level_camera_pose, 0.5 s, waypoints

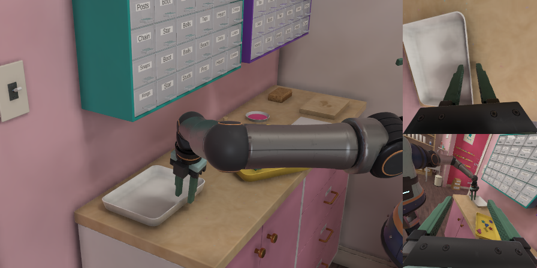R 569 367 1285, -88 7 -48, -48 -25 84, 80. L -34 650 1102, -8 95 29, 83 23 -51, 27. Camera 693, 0 40 92, 100 -1 0
R642592571412507452452475584080 L491663526492595529583523449027

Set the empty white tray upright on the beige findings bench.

L505648515493595530583523449080
